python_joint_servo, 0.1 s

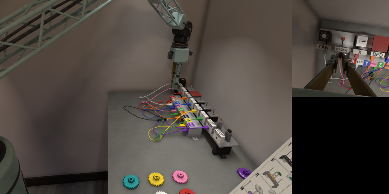R joints 8 56 66 -1 57 38, 1012 -139 109, 1 -1 -100, -72 -70 0, 15. Torso joints 166. Base. Camera -18 -588 573, 75 48 -45, 56 -82 8
arm.servo_j([0.138, 0.982, 1.146, -0.011, 1.003, 0.666])
arm.gripper.move(0.015)
torso.move(0.166)
base.move(0.000, 0.000, 0.000)

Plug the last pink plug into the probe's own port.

arm.servo_j([0.142, 0.990, 1.127, -0.010, 1.014, 0.662])
arm.gripper.move(0.000)
